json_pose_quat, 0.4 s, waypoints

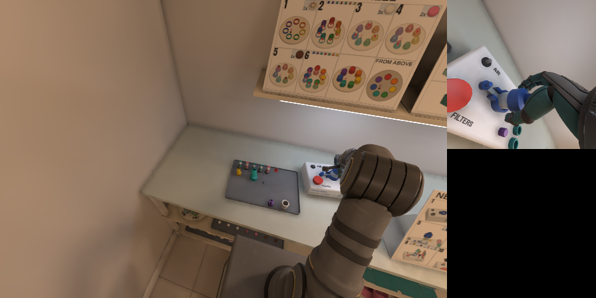R 561 -186 123, -1 -34 -94, 100 -3 0, 54, tips 12 6 104, 20 73 105, 6 73 105. Base. Head 17 49. Camera 15 181 734, 63 19 -75, 29 -96 0
{"arm": {"position": [0.561, -0.186, 0.123], "rotation": [0.121, 0.706, 0.687, -0.123], "gripper": 0.054, "thumb": [0.012, 0.006, 0.104], "index": [0.020, 0.073, 0.105], "middle": [0.006, 0.073, 0.105]}, "base": [0.000, 0.000, 0.000], "head": [0.299, 0.849]}

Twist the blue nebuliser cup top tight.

{"arm": {"position": [0.563, -0.187, 0.131], "rotation": [0.160, 0.431, 0.886, -0.067], "thumb": [0.013, 0.006, 0.104]}}
